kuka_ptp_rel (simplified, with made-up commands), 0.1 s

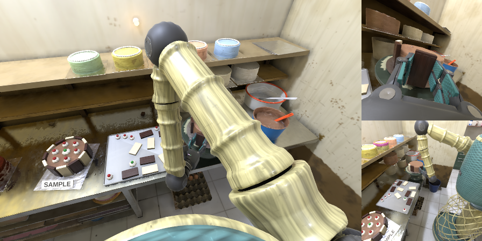R joints 112 -9 12 133 64 106 15, 568 -276 1035, 67 -74 0, -74 -67 0, 46. Torso joints 787. Base. Camera 129 -27 1641, 69 -24 -69, -32 -95 0

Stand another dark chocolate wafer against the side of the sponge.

PTP_REL {A1 -0.06, A2 0.16, A3 -0.40, A4 -0.26, A5 -0.43, A6 -0.28, A7 -0.14}
GRIP(40.3)
